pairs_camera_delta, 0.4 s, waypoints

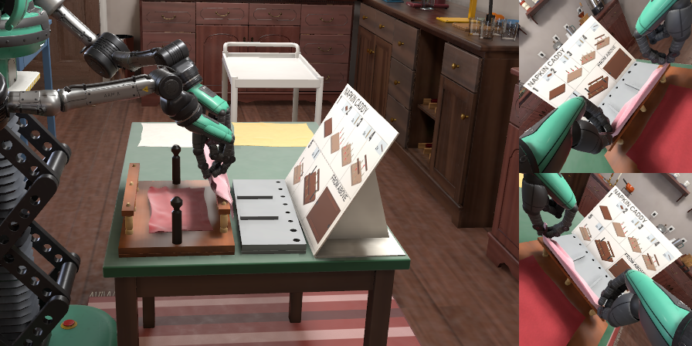R -98 -4 1447, -4 93 36, 91 -12 40, 0, tips 13 35 125, 21 48 121, 4 49 121, -10 38 59, -21 37 55. L -113 -70 1630, -4 94 33, -96 -12 23, 0, tips 11 -35 125, 21 -48 121, 4 -50 121, -10 -38 58, -21 -37 55. Base. Camera 1406, 3 -94 -34

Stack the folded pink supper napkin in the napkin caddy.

R: position x=-88 y=+57 z=+10 rotation rx=-0.5 ry=-1.8 rz=+9.2 thumb thumb_x=+0 thumb_y=+2 thumb_z=-1 index index_x=+0 index_y=-2 index_z=-1 middle middle_x=+0 middle_y=-1 middle_z=-1 ring ring_x=+0 ring_y=+0 ring_z=+0 little little_x=+1 little_y=+0 little_z=+0 | L: position x=-84 y=+56 z=+9 rotation rx=-0.8 ry=-2.3 rz=+9.6 thumb thumb_x=+2 thumb_y=-4 thumb_z=-1 index index_x=+0 index_y=+3 index_z=-1 middle middle_x=+0 middle_y=+2 middle_z=-1 ring ring_x=+0 ring_y=+0 ring_z=+1 little little_x=+1 little_y=+0 little_z=+0
